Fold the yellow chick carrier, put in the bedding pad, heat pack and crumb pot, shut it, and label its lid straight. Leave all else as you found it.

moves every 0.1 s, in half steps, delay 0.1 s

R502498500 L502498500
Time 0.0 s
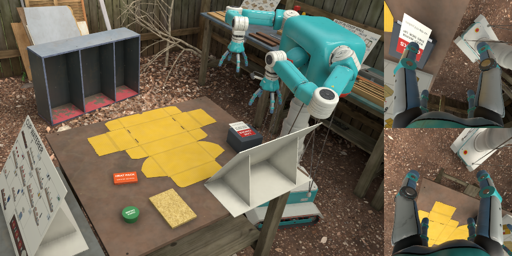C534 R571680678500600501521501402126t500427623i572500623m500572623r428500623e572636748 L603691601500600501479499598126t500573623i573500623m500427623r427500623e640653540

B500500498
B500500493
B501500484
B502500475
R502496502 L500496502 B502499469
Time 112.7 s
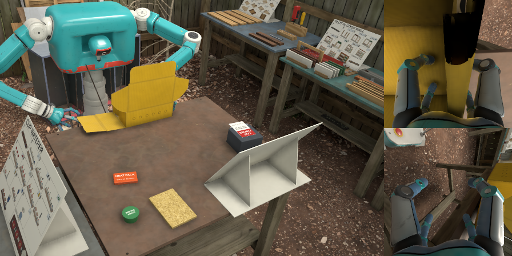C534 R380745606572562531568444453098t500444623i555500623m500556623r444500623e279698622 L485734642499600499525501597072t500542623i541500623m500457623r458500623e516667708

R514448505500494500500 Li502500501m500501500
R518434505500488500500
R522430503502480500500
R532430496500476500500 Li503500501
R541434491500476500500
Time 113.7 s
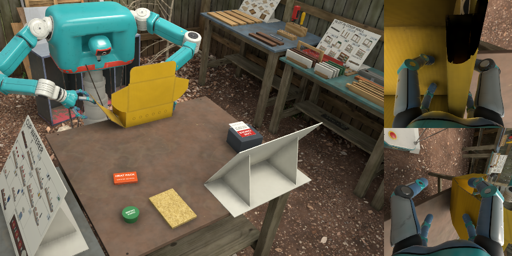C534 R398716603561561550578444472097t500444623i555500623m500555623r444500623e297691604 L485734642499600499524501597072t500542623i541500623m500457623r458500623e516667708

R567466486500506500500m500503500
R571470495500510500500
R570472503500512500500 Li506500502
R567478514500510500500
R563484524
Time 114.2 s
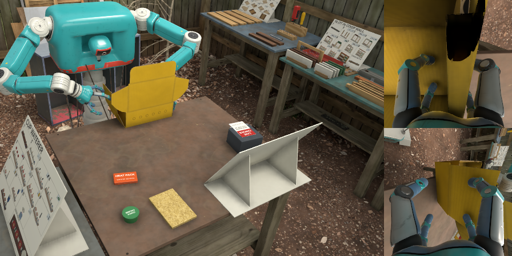C534 R417708601565561545576445466098t500444623i555500623m500556623r444500623e313690597 L485734642499600499524501597071t500542623i541500623m500458623r458500623e516667708

R558494530498502502500 Li507500501
R552500531498502504500
R546510533493500508500 Li508500501
R542518531489500515500m500501501 Lm500501500
R540528529486500523500
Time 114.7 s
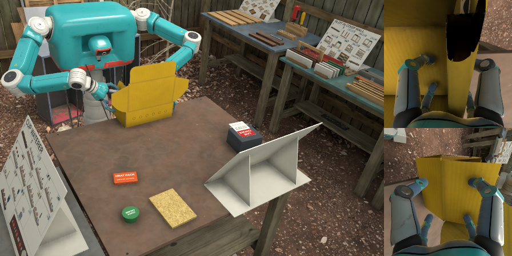C534 R431709609563566542578447467100t500444623i555500623m500558623r444500623e327690596 L485734642499600499524501597071t500542623i541500623m500458623r458500623e516667708

R534534524482500529500m500499501r501500500 Li509500502
R525534518478498535500t500505501i494500501m500493501r507500501 L499522510502500498500
R519532513473498538500t500510500i485500500m500484500r516500500 Lm500500501
R513528509473500540500t500520499i471500497m500470497r529500497 Li509500502
R509524509473500540500t500514499i477500498m500477498r524500498 Li510500501m500499500
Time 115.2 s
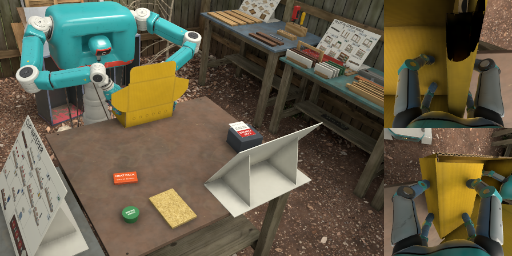C534 R437717613543586529590464475090t500449624i552500624m500552624r448500623e344683594 L485734642499600499524501597070t500542623i541500623m500459623r458500623e516667708

R507520509478498533500i490500499m500491499r518500498
R507520509484498525500t500503499i501500500m500502500r508500499
R504518506491500517500t500502500r507500500 L497522510
R502518506493498516500i501500500m500501500r505500500 Li511500501m500498500
R500518504493498514500t500501500i498500500m500498500r501500500
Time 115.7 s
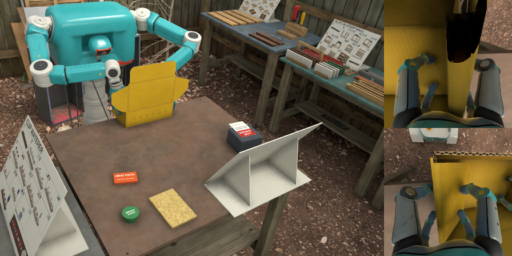C534 R437722613515598510597487479066t500458623i538500623m500537623r458500622e358675595 L485734642499600499523501597071t500542623i541500623m500458623r458500623e516667708

R498514502491498511500t500505499i493500499m500493499r507500499
R496514500491500511500t500518496i475500493m500476493r526500494
R496516498493500512500t500528490i462500482m500463482r540500483
R496518498495500512500t500528489i464500480m500465481r541500480 Li511500502m500501500
R500516504495498510500t500524489i473500484m500474484r537500480 Li512500502
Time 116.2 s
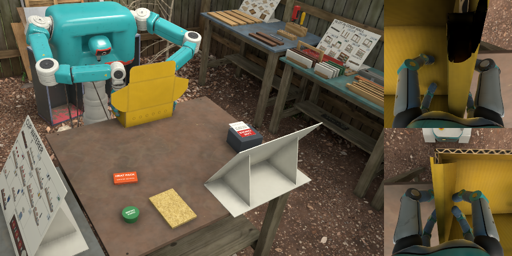C534 R436726611503600502598497479030t500472620i516500616m500516616r471500620e363674597 L485734642499600499523501597072t500542623i542500623m500457623r458500623e516667708

R502514504t500523489i480500489m500480489
R506508506t500518491i485500494m500485493r530500482
R506508504m500484492
R506510504t500518491i485500492r531500481 Li513500501
Ri484500490m500484489r531500480 Li514500501
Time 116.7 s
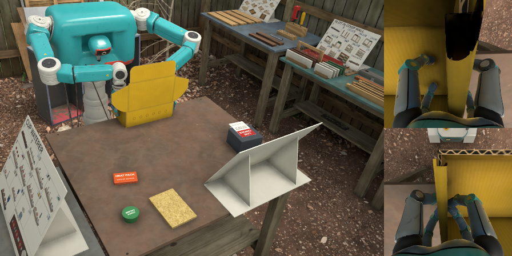C534 R435727611499600499598501479013t500480618i507500613m500506614r479500619e365674598 L485734643499600499524501597071t500542623i541500623m500458623r458500623e516667708

R506512502
hold
R504512500 Li515500501
Re500502500
R504512498
hold
R504512496 Li516500501
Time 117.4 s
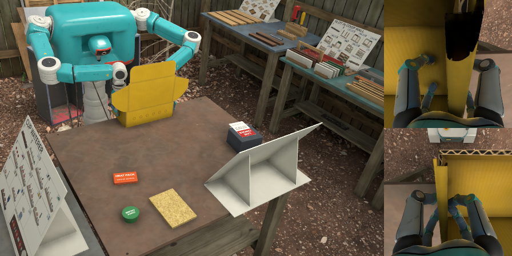C534 R435727611499600499598500480012t500481619i507500613m500506614r479500619e365673598 L485734643499600499523501597071t500542623i541500623m500458623r458500623e516667708

hold
hold
hold
R500524498t500514493i489500495m500489494r525500486
R498536500t500510496i494500498m500493497r521500490
R498548500t500508497i497500500m500496499r517500492
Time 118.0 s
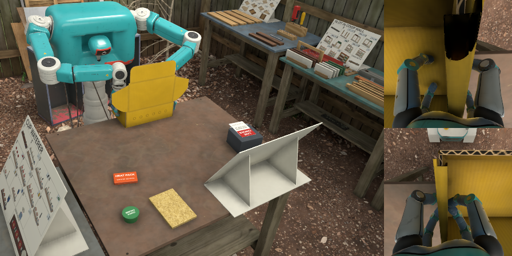C534 R435727611500600499598500480013t500481619i507500614m500507614r480500619e364673598 L485734643499600499523501597071t500542623i543500623m500458623r458500623e516667708

R496552502t500506498i498500500m500497499r514500494
R498540502t500501501i502500502m500502502r508500498
Rt500492504i513500505m500513505r496500503
Rt500486505i520500507m500520507r487500505
Rt500487503i519500505m500520505r485500504
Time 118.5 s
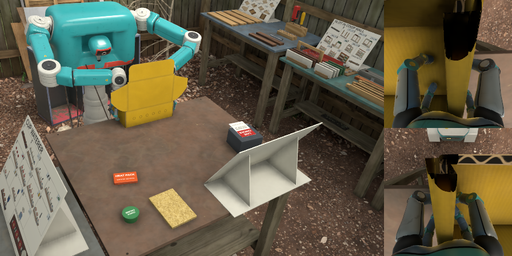C534 R434734610500600499598500480023t500479621i516500619m500515619r481500620e364676598 L485734643499600499524501597071t500542623i543500623m500458623r458500623e516667708

Rm500512503r488500503
R498508502r495500501
Rm500502500 Li513500501
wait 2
R498510502
R498512502
R498516502
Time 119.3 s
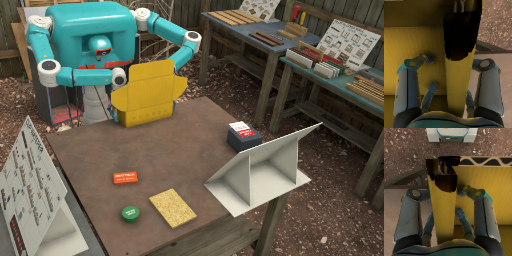C534 R434734610500600500598500480050t500468623i531500623m500531623r468500623e363676598 L485734643499600499524501597071t500542623i543500623m500458623r458500623e516667708

R498520502
R498524502 Li512500501
hold
Ri500500501
hold
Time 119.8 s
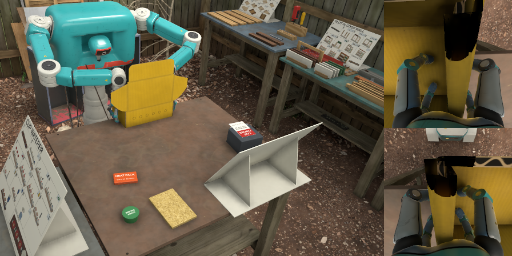C534 R435734610501600500598499480049t500468623i531500622m500531623r468500623e363676598 L485734643499600499524501597071t500542623i543500623m500458623r458500623e516667708

Rm500501501
Ri501500501
hold
Rt500502501i499500501m500500501r502500500 Lt500497500i502500501m500503500r504500500
R496518500t500503499i495500499m500495499r506500498 L498518506t500496500i496500500m500506500r506500500
R498512498t500508498i488500497m500488497r513500496 L500512506t500491498i488500498m500512498r512500498
R498506498t500512496i482500494m500481494r518500494 L502506506502498498500t500487497i480500496m500519496r518500496
R498498498t500509497i487500496m500486495r513500496 L502500504t500489497
R498494496t500507498i491500497m500491497r509500497 L502496502500498498500t500488498i483500496m500515496r515500496
